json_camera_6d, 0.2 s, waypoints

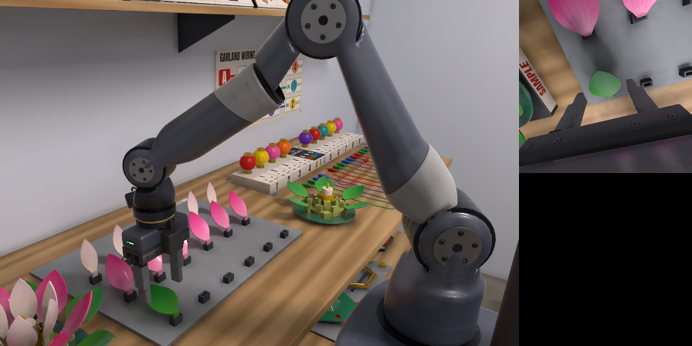R -172 196 760, 0 95 32, 54 -27 80, 67. Base. Camera 525, 4 -94 -34
{"arm": {"position": [-0.172, 0.196, 0.760], "rotation": [-0.843, -0.166, 0.511, 0.537, -0.270, 0.799], "gripper": 0.067}, "base": [0.000, 0.000, 0.000]}

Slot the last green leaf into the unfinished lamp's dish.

{"arm": {"position": [-0.173, 0.214, 0.766], "rotation": [-0.843, -0.166, 0.512, 0.538, -0.269, 0.799], "gripper": 0.067}, "base": [0.000, 0.000, 0.000]}
